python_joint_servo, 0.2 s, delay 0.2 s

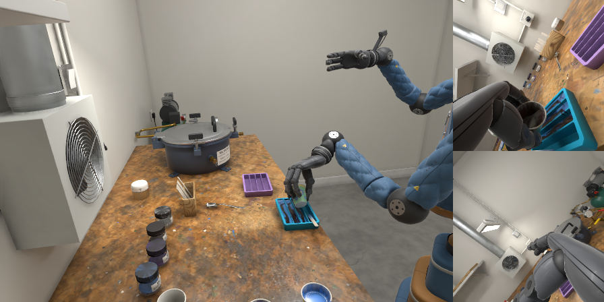R joints 45 38 -20 124 -99 48 -96, 451 -77 450, -16 99 -2, 99 15 -2, 96, tips 17 -13 122, 29 106 124, 6 107 125, -18 107 121. L joints 22 3 -28 98 -59 -116 46, 457 284 71, -17 54 -83, -56 -74 -37, 38, tips 17 -17 124, 26 -71 125, 6 -71 125, -14 -64 121. Torso joints 459. Camera 117 1024 529, 60 -72 -35, -78 -62 -7
right.servo_j([0.781, 0.666, -0.345, 2.171, -1.727, 0.845, -1.669])
right.gripper.move(0.096)
right.move_thumb(0.017, -0.013, 0.122)
right.move_index(0.029, 0.106, 0.124)
right.move_middle(0.006, 0.107, 0.125)
right.move_ring(-0.018, 0.107, 0.121)
left.servo_j([0.381, 0.046, -0.492, 1.706, -1.027, -2.016, 0.811])
left.gripper.move(0.038)
left.move_thumb(0.017, -0.017, 0.124)
left.move_index(0.026, -0.071, 0.125)
left.move_middle(0.006, -0.071, 0.125)
left.move_ring(-0.014, -0.064, 0.121)
torso.move(0.459)

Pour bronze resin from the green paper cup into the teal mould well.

right.servo_j([0.781, 0.667, -0.344, 2.170, -1.726, 0.845, -1.670])
left.servo_j([0.370, 0.065, -0.495, 1.720, -1.035, -2.024, 0.785])
left.gripper.move(0.023)
left.move_thumb(0.017, -0.020, 0.124)
left.move_index(0.026, -0.069, 0.125)
left.move_middle(0.006, -0.070, 0.125)
